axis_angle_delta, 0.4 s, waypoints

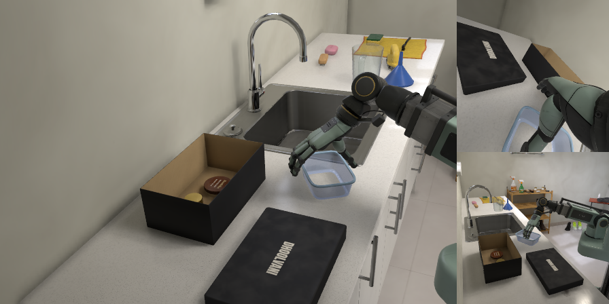R 448 294 88, 0 0 -100, 20 98 0, 96, tips 15 -29 113, 21 123 113, 4 123 115, -13 124 111. Camera -464 793 728, 84 -23 -49, -31 -95 -7

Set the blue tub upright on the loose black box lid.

position: 3.0 -2.0 0.0; rotation: 0.35 0.09 -0.93 0.2; thumb: 0.0 0.0 0.0; index: 0.0 0.0 0.0; middle: 0.0 0.0 0.0; ring: 0.0 0.0 0.0
